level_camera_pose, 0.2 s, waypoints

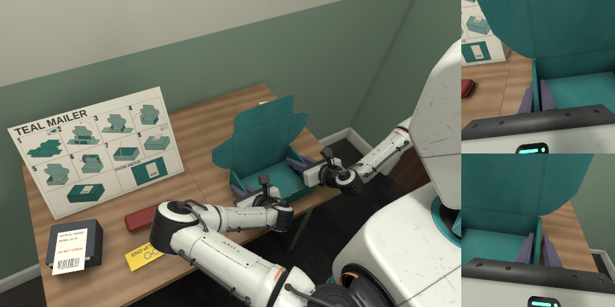R 256 853 663, -40 55 73, 88 1 48, 24. L 56 861 549, -38 59 71, 88 -1 48, 14. Base. Camera 890, 3 78 63, 100 -4 0
R564713416460555573588501548024 L514715387462559571588499548014 B500500500

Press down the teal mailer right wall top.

R564714416460556573588501548024 L512720388458554573587500550007
